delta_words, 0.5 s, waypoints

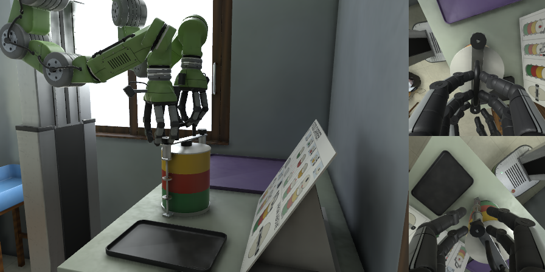R -113 160 805, 0 100 0, -50 0 87, 32, tips 19 -24 146, 18 24 146, -18 24 147, -18 -23 146. L -44 131 893, -5 100 -7, 84 0 -55, 4, tips 18 10 146, 18 -10 146, -18 -11 145, -18 9 145. Base. Camera 384, 0 19 98, 100 -1 0

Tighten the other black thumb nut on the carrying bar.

R right 14 near 8 ccw 56 close 2t500501500i500499500m500499500r500501500 L up 2 away 1 tipaway 0 close 4t500471481i500541470m500539473r500462473 B500500500
